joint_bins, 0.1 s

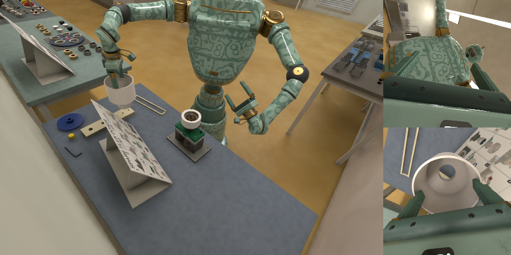R joints 93 59 -87 85 125 -111 -47, 512 -399 287, 0 0 -100, 95 32 0, 104. L joints 72 34 -115 67 -33 135 83, 373 133 276, -53 -71 47, 18 44 88, 110. Torso joints 367. Base. Camera 1162 80 792, -68 -12 -73, -25 97 7

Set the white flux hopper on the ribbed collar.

133 117 128 129 134 120 115 255 123 126 119 138 170 112 142 255 127 128 128 128
